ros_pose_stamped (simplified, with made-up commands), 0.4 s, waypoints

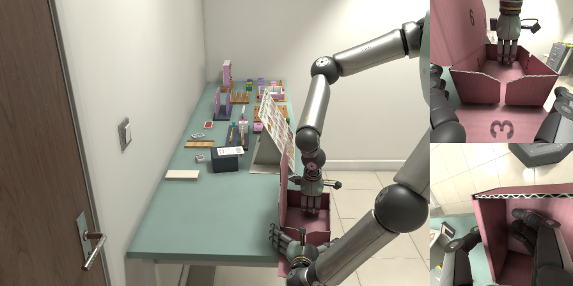R 426 -111 28, 0 -36 -93, 2 93 -36, 39, tips 0 -30 144, 23 27 145, 0 27 146, -23 27 146. L 442 100 38, 1 -100 -7, -100 0 -3, 126, tips 0 99 128, 23 -98 132, 0 -99 131, -23 -99 131. Base. Camera 429 1162 814, 24 -89 -40, -97 -24 -5
right_pose: {position: {x: 0.4255, y: -0.1106, z: 0.0278}, orientation: {x: 0.007, y: 0.983, z: -0.182, w: 0.003}}
right_gripper: {position: 0.0389}
right_thumb: {thumb_x: 0.0000, thumb_y: -0.0297, thumb_z: 0.1444}
right_index: {index_x: 0.0230, index_y: 0.0268, index_z: 0.1454}
right_middle: {middle_x: 0.0000, middle_y: 0.0269, middle_z: 0.1456}
right_ring: {ring_x: -0.0230, ring_y: 0.0269, ring_z: 0.1457}
left_pose: {position: {x: 0.4421, y: 0.0999, z: 0.0376}, orientation: {x: 0.511, y: -0.525, z: 0.490, w: 0.471}}
left_gripper: {position: 0.1261}
left_thumb: {thumb_x: 0.0000, thumb_y: 0.0993, thumb_z: 0.1281}
left_index: {index_x: 0.0230, index_y: -0.0977, index_z: 0.1316}
left_middle: {middle_x: 0.0000, middle_y: -0.0987, middle_z: 0.1311}
left_ring: {ring_x: -0.0230, ring_y: -0.0987, ring_z: 0.1310}
base: {forward: 0.0000, left: 0.0000, turn_left: 0.000}

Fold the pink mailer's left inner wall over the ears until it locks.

right_pose: {position: {x: 0.4232, y: -0.1085, z: 0.0259}, orientation: {x: 0.001, y: 0.996, z: -0.095, w: 0.003}}
right_gripper: {position: 0.0486}
right_thumb: {thumb_x: 0.0000, thumb_y: -0.0299, thumb_z: 0.1443}
right_index: {index_x: 0.0230, index_y: 0.0368, index_z: 0.1484}
right_middle: {middle_x: 0.0000, middle_y: 0.0367, middle_z: 0.1482}
right_ring: {ring_x: -0.0230, ring_y: 0.0344, ring_z: 0.1478}
left_pose: {position: {x: 0.4426, y: 0.1000, z: 0.0373}, orientation: {x: 0.512, y: -0.525, z: 0.490, w: 0.471}}
left_thumb: {thumb_x: 0.0000, thumb_y: 0.0995, thumb_z: 0.1281}
left_index: {index_x: 0.0230, index_y: -0.0992, index_z: 0.1307}
left_middle: {middle_x: 0.0000, middle_y: -0.0988, middle_z: 0.1310}
left_ring: {ring_x: -0.0230, ring_y: -0.0991, ring_z: 0.1310}
base: {forward: 0.0000, left: 0.0001, turn_left: 0.000}
